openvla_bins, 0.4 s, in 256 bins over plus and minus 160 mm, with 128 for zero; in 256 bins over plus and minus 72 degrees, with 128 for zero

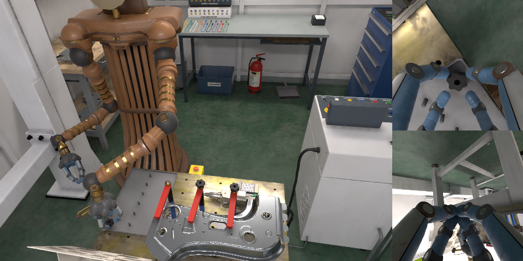R -700 298 1689, 54 83 -17, 70 -55 -45, 6, tips 0 -14 178, 11 -2 179, 1 11 179, -10 -1 179. L -436 446 1399, 6 78 62, -100 4 5, 49, tips 0 34 179, 35 0 179, 0 -34 178, -35 0 179. Base. Camera 1233, -5 -78 -62

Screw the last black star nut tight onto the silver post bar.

128 128 128 128 128 128 0 128 128 128 128 128 128 128 128 128 128 128 128 128 135 133 128 128 128 63 128 127 129 127 128 128 128 129 128 129 128 128 128 128 128
